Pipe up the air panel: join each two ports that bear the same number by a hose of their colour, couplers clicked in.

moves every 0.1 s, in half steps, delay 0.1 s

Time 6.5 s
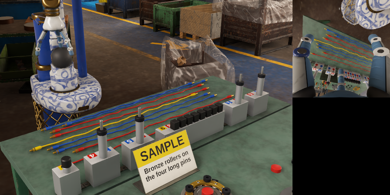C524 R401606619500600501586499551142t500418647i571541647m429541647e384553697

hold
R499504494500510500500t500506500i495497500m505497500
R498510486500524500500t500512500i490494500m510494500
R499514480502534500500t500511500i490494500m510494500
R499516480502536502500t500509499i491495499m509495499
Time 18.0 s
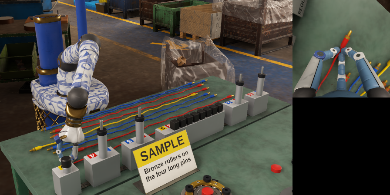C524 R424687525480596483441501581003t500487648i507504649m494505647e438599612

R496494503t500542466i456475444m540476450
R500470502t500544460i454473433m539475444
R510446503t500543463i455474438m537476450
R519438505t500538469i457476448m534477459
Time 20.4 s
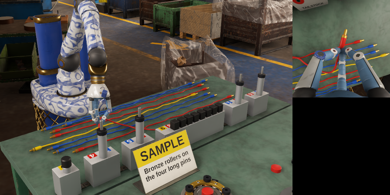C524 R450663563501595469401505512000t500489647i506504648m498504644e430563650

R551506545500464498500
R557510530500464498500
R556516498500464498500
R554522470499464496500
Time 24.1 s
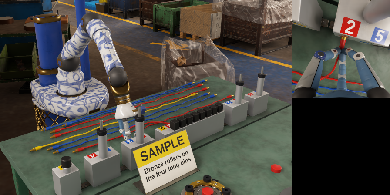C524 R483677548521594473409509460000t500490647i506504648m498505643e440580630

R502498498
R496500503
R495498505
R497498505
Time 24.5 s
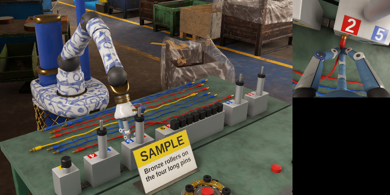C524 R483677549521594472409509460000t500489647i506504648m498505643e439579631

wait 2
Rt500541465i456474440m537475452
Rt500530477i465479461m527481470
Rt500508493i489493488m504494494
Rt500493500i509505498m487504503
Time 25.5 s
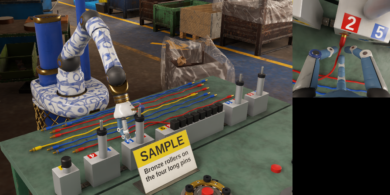C524 R482677550522593472409509460023t500480647i517510646m483510646e438578631

Rt500501500i499499500
R500498500i499499500m501499500
R498492500m506498499
R495466505m507497499
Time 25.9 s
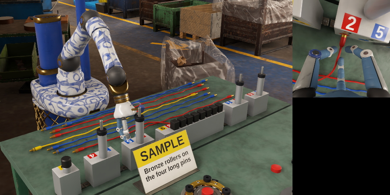C524 R482677550522593472409509460028t500480647i517510646m476513648e438578631

R492444511500498500500
R486440518502490500500
R483448521502480502500
R483460521500472502500
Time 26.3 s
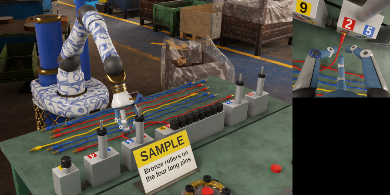C524 R480665553523594473411509455023t500480647i517510646m483510647e435573635

R484472518500466502500
R484480518501464504500
R484482518501464504500
R487484522502464502500
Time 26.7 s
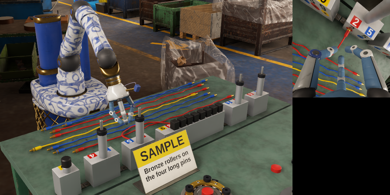C524 R477659557527594479425507434023t500480647i517510646m483510647e428568637

R492486525502464502500
R502492528500466502500
R510496529500466502500
R516500524500464502500
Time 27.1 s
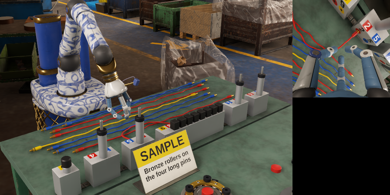C524 R476657563531594487445506416023t500480647i517510646m483510647e423566638

R521504519500464502500
R525508519500464502500
R527510516500464502500
R526510514500466502500
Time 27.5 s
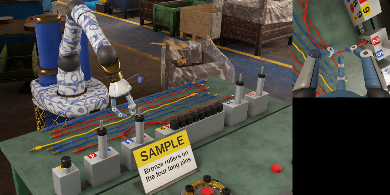C524 R481658568531595496471506405023t500480647i517510646m483510647e423567636

R526510512498466502500
R526510514498464500500
R526510512500464500500
R526510512500464502500
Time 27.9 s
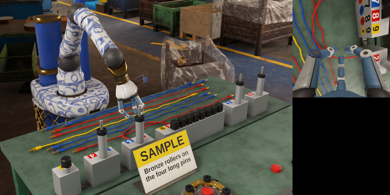C524 R487660571530595504498504400023t500480647i517510646m483510647e425570633

R528512512498464502500
R528512514498466500500
R528510512498466500500
R528510512498464500500
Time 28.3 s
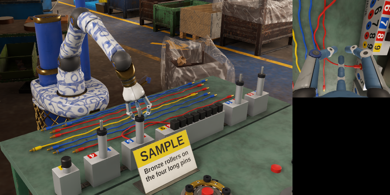C524 R492663574528596510521504402023t500480647i517510646m483510647e429575629

R528510512498464500500
R528510514498466500500
R526510514498466500500
R528510514498464500500
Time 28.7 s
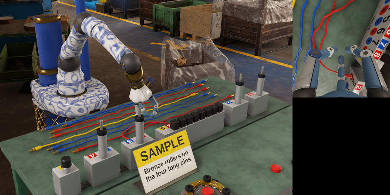C524 R499665577523596516550502413023t500480647i517510646m483510647e432579626

R528512512498464500500
R528512512498466500500
R526510514498466500500
R526510514498464500500
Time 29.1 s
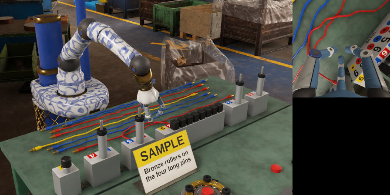C524 R505668580518596520572501430023t500480647i517510646m483510647e437585623

R528512514498464500500
R528512514498466498500
R524508513498468498500
R513504506500482500500
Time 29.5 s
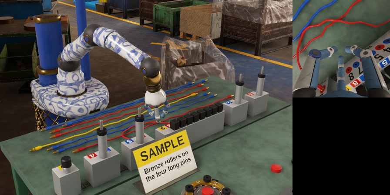C524 R511670584513597523588500452023t500480647i517510646m483510647e443591621

R504502501
R500500500500500500500
hold
hold
B500504500
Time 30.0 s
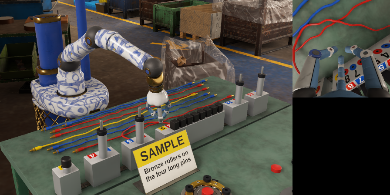C524 R512671584511597524590500457023t500480647i517510646m483510647e444593621

B500510500
B500516500
B500522500
B500528500
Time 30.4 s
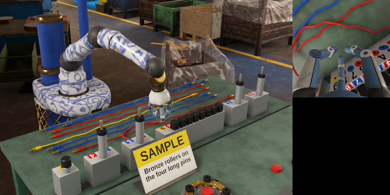C524 R515671586511597524590500456023t500480647i517510646m483510647e447593623

B500534500
B501539500
B501543500
B500547500
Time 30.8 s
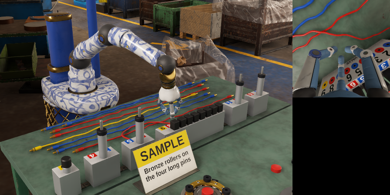C524 R526671595511597524590500456023t500480647i517510646m483510647e459593632

B500550500
B500553500
B501555500
B501556500
